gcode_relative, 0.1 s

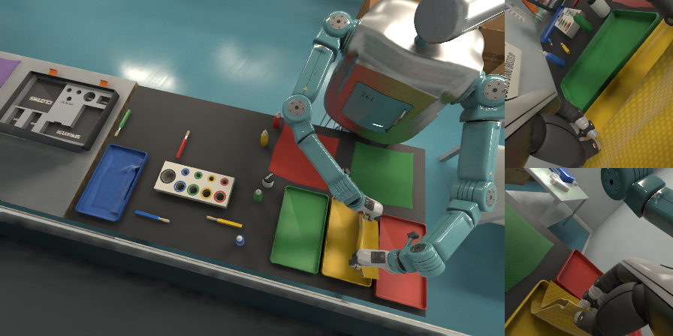R 472 152 85, 0 18 -98, -18 97 17, 0, tips 17 41 122, 21 56 124, 4 52 125. L 635 207 85, 14 17 -98, -32 94 12, 0, tips 16 -48 121, 21 -60 125, 4 -56 123. Base. Camera 864 -96 1003, -34 -19 -92, -52 85 2

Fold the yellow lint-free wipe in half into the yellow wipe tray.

T1 G91 G1 X2.5 Y-7.6 Z-5.8 A0.4 B0.0 C0.0 S0.6
T2 G91 G1 X2.3 Y-6.9 Z-6.1
